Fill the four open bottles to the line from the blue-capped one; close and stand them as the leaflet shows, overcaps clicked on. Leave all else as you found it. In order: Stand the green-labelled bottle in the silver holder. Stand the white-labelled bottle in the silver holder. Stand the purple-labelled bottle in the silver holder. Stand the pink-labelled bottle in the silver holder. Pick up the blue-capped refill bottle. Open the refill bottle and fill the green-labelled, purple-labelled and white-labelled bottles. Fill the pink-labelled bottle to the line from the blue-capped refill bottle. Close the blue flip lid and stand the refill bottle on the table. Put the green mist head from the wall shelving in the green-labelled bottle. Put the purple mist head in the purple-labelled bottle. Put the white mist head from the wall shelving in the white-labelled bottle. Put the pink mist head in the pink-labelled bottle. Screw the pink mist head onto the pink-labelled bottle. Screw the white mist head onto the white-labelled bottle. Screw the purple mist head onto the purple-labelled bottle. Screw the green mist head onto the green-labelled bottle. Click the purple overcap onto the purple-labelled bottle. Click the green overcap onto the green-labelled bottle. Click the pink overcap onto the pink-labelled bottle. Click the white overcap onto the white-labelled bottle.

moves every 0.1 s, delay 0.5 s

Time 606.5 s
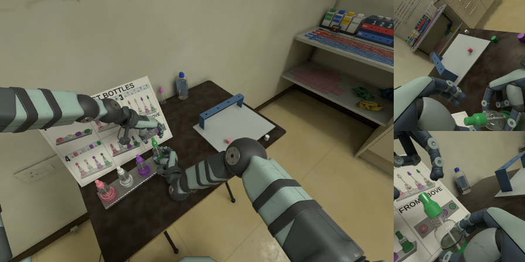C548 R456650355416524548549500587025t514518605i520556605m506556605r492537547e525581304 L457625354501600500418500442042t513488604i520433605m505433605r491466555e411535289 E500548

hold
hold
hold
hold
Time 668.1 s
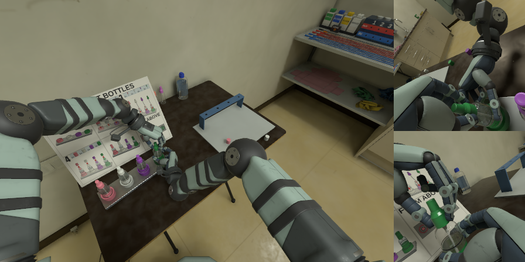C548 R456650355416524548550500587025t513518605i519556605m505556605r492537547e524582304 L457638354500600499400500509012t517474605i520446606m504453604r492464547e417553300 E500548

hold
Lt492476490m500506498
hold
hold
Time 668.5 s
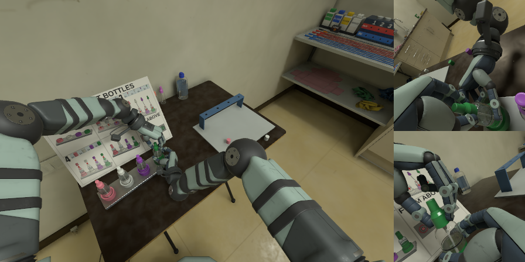C548 R456650354416524548550500587025t513518605i519555605m505556605r492537547e524582304 L457638354500600499400500509012t517474605i520446606m505452604r492464547e417553300 E500548

hold
hold
Ri499489497 Lt492477490i497519493
hold
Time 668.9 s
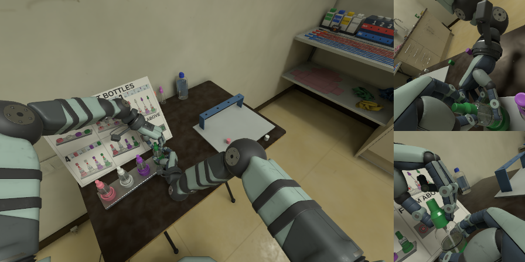C548 R456650354416524548550500587025t513518605i519555605m505556605r492537547e524582304 L457638354500600499400500508012t517474605i520446606m505452605r492464547e417553300 E500548

hold
hold
hold
Lt491477490
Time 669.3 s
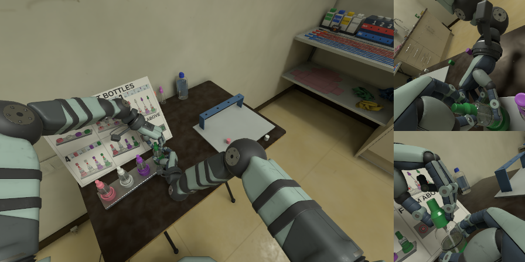C548 R456650355416524548550500587025t513518605i519556605m505556605r492537547e524582304 L457638354500600499400500508012t516474605i520446606m505452605r492464547e416553300 E500548

hold
hold
hold
Lt496477491i498520492
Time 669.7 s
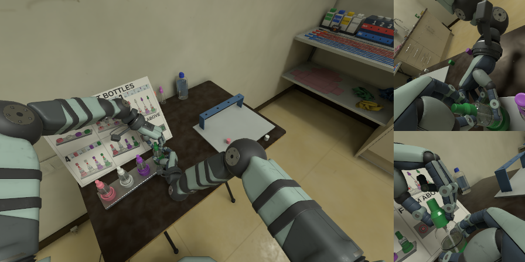C548 R456650355416524548550500587025t514518605i520556605m505556605r492537547e524582304 L457638354500600499400500508012t515474605i519446606m505452605r492464547e416553300 E500548

Lt511481493i499515495m500507496
Lt512488496
Lm499509495
Lt508488495i497510496m498510495
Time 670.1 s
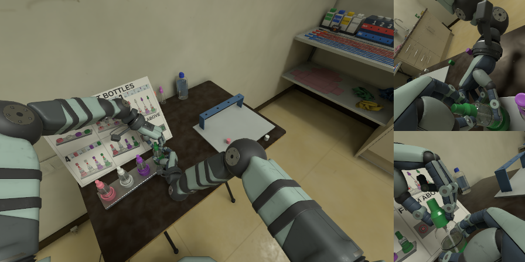C548 R456650354416524548550500587025t513518605i520555605m505556605r492537547e524582304 L457638354500600499400500508009t507472603i519447606m505453605r492464547e416553300 E500548

Lt508488495
Rt506530489i499491497 Li497511496m499511495
hold
Lt508488495
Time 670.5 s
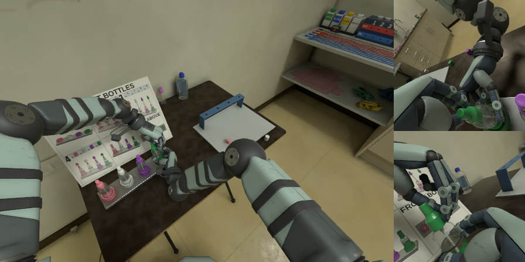C548 R455650354416524548549500587025t511518605i520555605m506556605r492537547e524582304 L457638354500600499400501509000t506460600i521455605m506453605r492464547e417553300 E500548

L500499499501500501500i497512495m498512494
Lt507487495
Rt507531489 L499499499
hold
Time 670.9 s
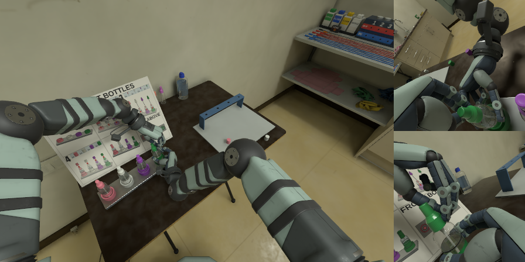C548 R456650354416524548549500587025t511518605i520555605m506556605r492537547e524582304 L457638354500600499400501509000t507459600i520455605m506453605r492464547e417553300 E500548

Lt507487494
Li496512495
hold
hold
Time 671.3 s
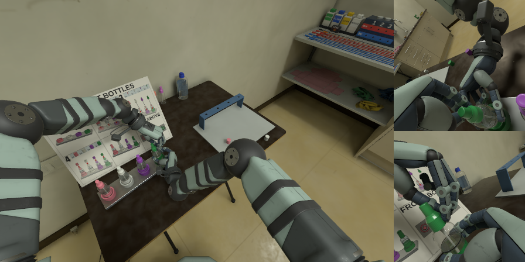C548 R455650354416524548549500587025t512518605i520554605m506556605r492537547e524582304 L457638354500600499400500509000t507459600i521455605m504454605r492464547e417553300 E500548

Lm501513494
Rt508531489
hold
hold
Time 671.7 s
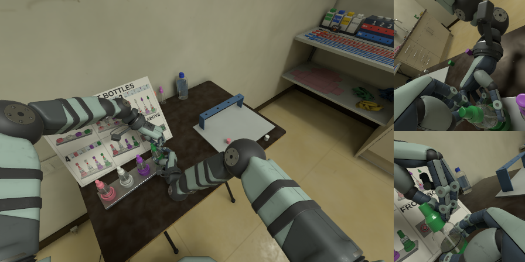C548 R455650354416524548549500587025t512517605i520554605m506556605r492537547e524582304 L457638354500600499400500509000t508458600i521455605m503453605r492464547e417553300 E500548

hold
hold
hold
hold
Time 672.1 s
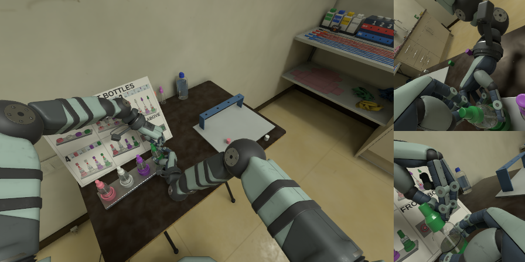C548 R455650354416524548549500587025t512517605i520554605m506556605r492537547e524582304 L457638354500600499400500509000t508458601i520456605m502454606r492464547e417553300 E500548

hold
Rt509531489
hold
hold
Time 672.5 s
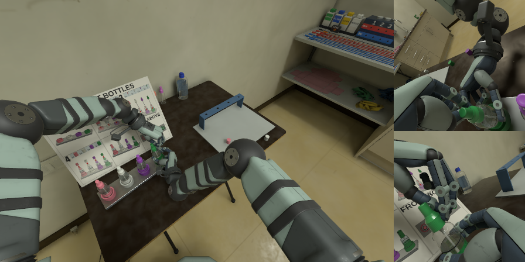C548 R455650354416524548549500587025t512517605i520554605m506556605r492537547e524582304 L457638354500600499400500509000t509458601i520456605m502455606r492464547e417553300 E500548

hold
hold
hold
hold
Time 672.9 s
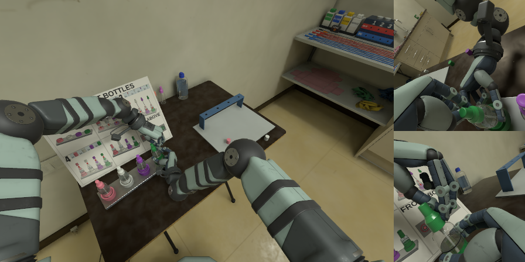C548 R455650354416524548549500587025t512517605i520554605m506556605r492537547e524582304 L457638354500600499400500509000t509458601i520456605m502455605r492464547e417553300 E500548

hold
hold
hold
Rt510532489
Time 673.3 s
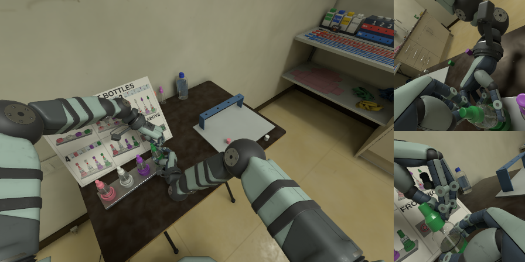C548 R455650354416525548549500587025t513517605i521554605m506556605r492537547e524582303 L457638354500600499400500509000t509458601i520456605m502455605r492464547e417553300 E500548

hold
hold
hold
hold
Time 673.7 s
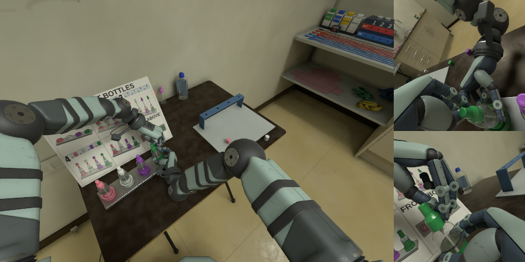C548 R455650354416525548549499587025t513517605i521554605m506556605r492537547e524582303 L457638354500600499400500509000t509458601i520456605m502455605r492464547e417553300 E500548

hold
hold
hold
hold
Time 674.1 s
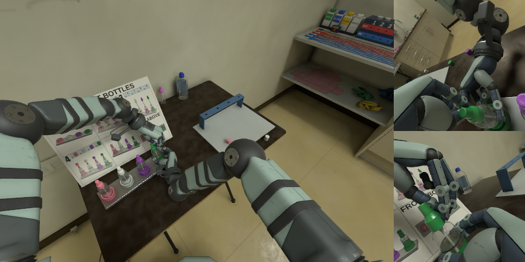C548 R455650354416525548549499587025t513517605i521554605m506556605r492537547e524582303 L457638354500600499400500509000t509458601i520456605m502455605r492464547e417553300 E500548

hold
hold
hold
hold
